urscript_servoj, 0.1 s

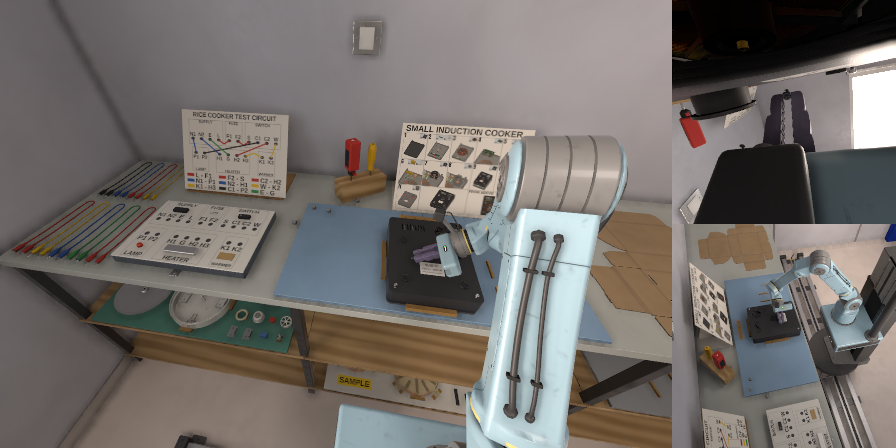R joints -1 33 -20 115 36 95 1, 501 56 90, -2 84 -54, -100 -2 0, 8. Torso joints 405. Base. Camera 23 198 599, 74 12 -67, 16 -99 0
servoj([-0.0250, 0.5773, -0.3436, 2.0011, 0.6362, 1.6632, 0.0206])
rq_move(228)
set_torso([0.405])
set_base([0.000, 0.000, 0.0000])

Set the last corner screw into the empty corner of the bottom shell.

servoj([-0.1223, 0.5729, -0.3817, 1.8524, 0.4892, 1.6341, 0.1484])
rq_move(255)
